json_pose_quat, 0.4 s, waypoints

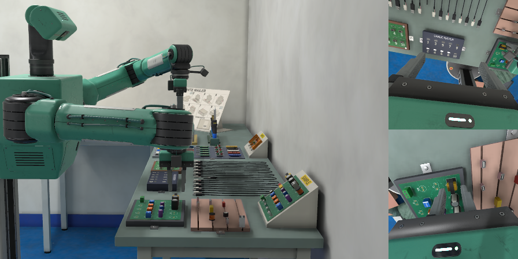R 472 26 68, 0 -1 -100, 100 -3 0, 31. L 482 281 292, 0 0 -100, 0 -100 0, 110. Camera 487 -1586 503, 3 99 -15, 100 -2 1
{"right": {"position": [0.472, 0.026, 0.068], "rotation": [0.006, 0.717, 0.697, -0.004], "gripper": 0.031}, "left": {"position": [0.482, 0.281, 0.292], "rotation": [0.000, 1.000, 0.000, -0.001], "gripper": 0.110}}

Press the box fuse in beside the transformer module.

{"right": {"position": [0.587, 0.009, 0.081], "rotation": [0.002, 0.712, 0.703, -0.003], "gripper": 0.018}, "left": {"position": [0.482, 0.281, 0.291]}}
